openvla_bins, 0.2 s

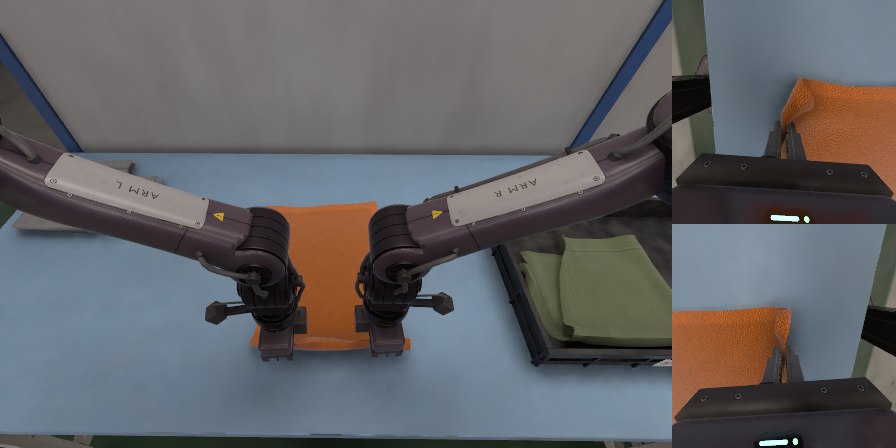R 75 216 605, 0 68 73, 6 73 -68, 6. L -92 221 600, 0 69 73, -5 -73 69, 6. Base. Head 0 49. Camera 646, 0 -66 -75

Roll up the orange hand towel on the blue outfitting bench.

128 133 130 118 129 127 17 128 133 130 118 128 128 18 128 128 128 128 128
